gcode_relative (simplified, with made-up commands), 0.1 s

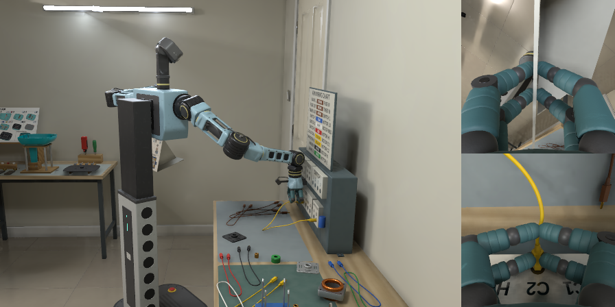R 437 -529 89, 4 -3 -100, 58 82 0, 0, tips 19 -5 110, 19 7 110, -19 8 108, -19 -10 109. L 246 520 360, -25 0 -97, 97 0 -25, 0, tips 19 4 129, 19 -9 129, -19 -9 130, -19 3 130. Base. Camera -910 -1790 713, 59 78 -21, 79 -61 1

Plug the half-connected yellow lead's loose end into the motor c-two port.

T1 G91 G1 X1.7 Y-1.5 Z0.3
